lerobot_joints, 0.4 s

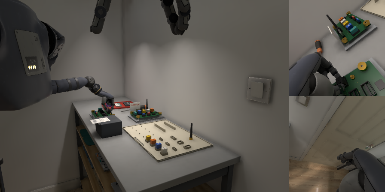R joints 118 73 -77 131 91 -95 58, 399 -272 453, 0 0 -100, 100 0 0, 96, tips 15 -12 123, 21 106 124, 4 106 125, -13 107 122, -28 104 102. L joints -39 34 56 91 67 -55 -27, 238 671 52, 5 1 -100, -93 -37 -5, 5, tips 16 -33 123, 16 -60 125, 7 -45 63, -10 -43 56, -22 -41 51. Torso joints 819. Base. Camera 390 -574 414, 6 97 -21, 100 -6 0
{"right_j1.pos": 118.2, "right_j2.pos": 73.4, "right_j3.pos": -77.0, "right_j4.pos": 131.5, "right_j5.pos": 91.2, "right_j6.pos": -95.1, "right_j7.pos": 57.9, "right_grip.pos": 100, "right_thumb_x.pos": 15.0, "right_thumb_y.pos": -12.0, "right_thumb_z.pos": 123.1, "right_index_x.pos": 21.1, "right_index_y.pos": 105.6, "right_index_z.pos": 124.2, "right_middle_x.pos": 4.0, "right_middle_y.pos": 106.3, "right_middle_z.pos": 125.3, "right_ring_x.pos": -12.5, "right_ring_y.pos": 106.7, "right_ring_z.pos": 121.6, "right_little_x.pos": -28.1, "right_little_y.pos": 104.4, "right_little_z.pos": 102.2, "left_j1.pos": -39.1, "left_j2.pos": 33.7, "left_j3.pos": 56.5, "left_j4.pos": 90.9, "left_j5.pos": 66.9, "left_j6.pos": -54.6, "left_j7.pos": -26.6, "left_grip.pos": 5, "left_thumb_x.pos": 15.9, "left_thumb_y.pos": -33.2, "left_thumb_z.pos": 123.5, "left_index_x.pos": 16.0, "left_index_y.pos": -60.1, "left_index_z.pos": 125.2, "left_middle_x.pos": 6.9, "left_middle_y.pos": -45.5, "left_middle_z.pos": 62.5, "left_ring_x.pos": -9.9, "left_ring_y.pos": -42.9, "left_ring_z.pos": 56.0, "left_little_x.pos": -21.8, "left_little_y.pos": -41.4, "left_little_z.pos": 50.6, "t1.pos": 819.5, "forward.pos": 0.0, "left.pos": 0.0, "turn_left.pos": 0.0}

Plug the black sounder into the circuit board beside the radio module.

{"right_j1.pos": 118.4, "right_j2.pos": 72.8, "right_j3.pos": -77.0, "right_j4.pos": 131.4, "right_j5.pos": 91.2, "right_j6.pos": -95.3, "right_j7.pos": 58.3, "right_grip.pos": 100, "right_thumb_x.pos": 14.9, "right_thumb_y.pos": -12.0, "right_thumb_z.pos": 123.1, "right_index_x.pos": 21.1, "right_index_y.pos": 105.6, "right_index_z.pos": 124.3, "right_middle_x.pos": 3.9, "right_middle_y.pos": 106.3, "right_middle_z.pos": 125.3, "right_ring_x.pos": -12.6, "right_ring_y.pos": 106.7, "right_ring_z.pos": 121.6, "right_little_x.pos": -28.2, "right_little_y.pos": 104.3, "right_little_z.pos": 102.2, "left_j1.pos": -38.5, "left_j2.pos": 33.4, "left_j3.pos": 55.6, "left_j4.pos": 89.2, "left_j5.pos": 67.0, "left_j6.pos": -54.0, "left_j7.pos": -27.8, "left_grip.pos": 0, "left_thumb_x.pos": 21.8, "left_thumb_y.pos": -73.2, "left_thumb_z.pos": 101.5, "left_index_x.pos": 25.5, "left_index_y.pos": -17.4, "left_index_z.pos": 98.2, "left_middle_x.pos": 6.8, "left_middle_y.pos": -45.1, "left_middle_z.pos": 62.9, "left_ring_x.pos": -10.2, "left_ring_y.pos": -42.3, "left_ring_z.pos": 56.3, "left_little_x.pos": -21.4, "left_little_y.pos": -41.4, "left_little_z.pos": 50.5, "t1.pos": 819.0, "forward.pos": 0.0, "left.pos": 0.0, "turn_left.pos": 0.0}
